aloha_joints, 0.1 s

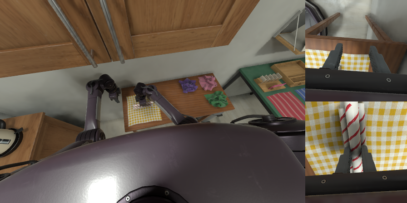R joints 17 -5 -26 67 -31 -84 -34, 475 -8 795, 0 0 -100, -100 -1 0, 19. L joints 24 1 1 66 -60 -89 -32, 538 175 841, 0 0 -100, 100 0 0, 50. Torso joints 838. Base. Head -12 63. Camera 118 -12 1529, 44 -9 -89, -20 -98 0
[0.413, 0.017, 0.025, 1.159, -1.040, -1.559, -0.556, 0.45, 0.300, -0.082, -0.450, 1.175, -0.536, -1.459, -0.589, 0.17, 0.838, 0.000, 0.000, 0.000, -0.201, 1.099]

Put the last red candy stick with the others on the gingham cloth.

[0.413, 0.017, 0.025, 1.159, -1.040, -1.559, -0.556, 0.45, 0.300, -0.082, -0.451, 1.175, -0.536, -1.459, -0.589, 0.31, 0.838, 0.000, 0.000, 0.000, -0.203, 1.099]
